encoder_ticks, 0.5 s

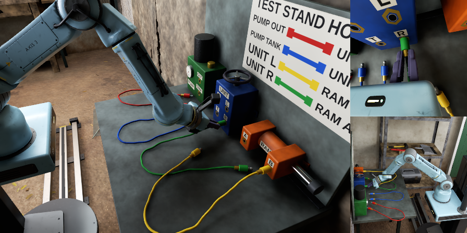R joints 13 52 -14 101 -31 -44 -136, 704 -207 49, 83 0 -56, 0 -100 0, 9. Torso joints 504. Base. Camera 372 -734 551, 27 75 -60, 93 -36 -2
2200,2636,1887,3197,1692,1551,506,9,504,0,0,2048

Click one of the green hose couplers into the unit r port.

2204,2635,1887,3203,1700,1538,503,22,504,0,0,2048
